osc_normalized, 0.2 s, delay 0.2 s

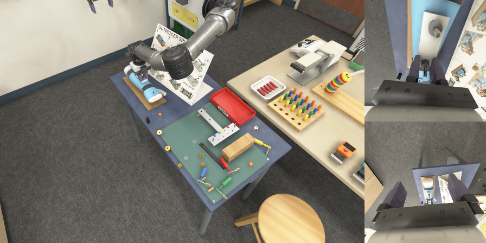R 380 -360 341, 0 0 -100, -100 -1 0, 94. L 408 27 114, 0 0 -100, -100 7 0, 24. Base. Camera 817 871 927, -38 -46 -80, -77 64 -1

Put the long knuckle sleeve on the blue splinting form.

[0.000, 0.000, 0.000, 0.000, 0.000, 0.000, -1.00, 0.039, 0.067, 0.170, 0.000, 0.000, 0.000, 0.40, 0.000, 0.000, 0.000]
